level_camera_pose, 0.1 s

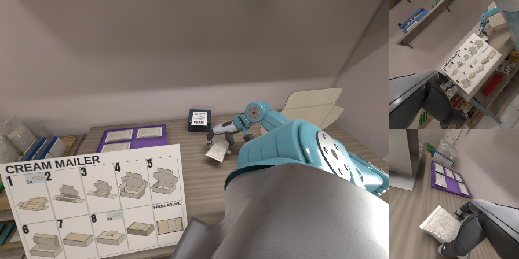R 103 490 466, -3 100 -8, -87 1 50, 64, tips 15 6 125, 20 85 125, 4 85 125. L -387 263 -153, 1 99 14, 0 14 -99, 49, tips 15 -15 124, 21 -79 125, 4 -79 126. Base. Head -62 40. Camera 568, 0 64 77, 100 0 0
R526622366497600492413501550064t500500500i500500500m500500500 L403566212501599514500514401049t500500500i500500500m500500500 B500500500 E500500

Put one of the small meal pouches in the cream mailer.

R527621367494599489422502562049t503541492i500473495m500487498
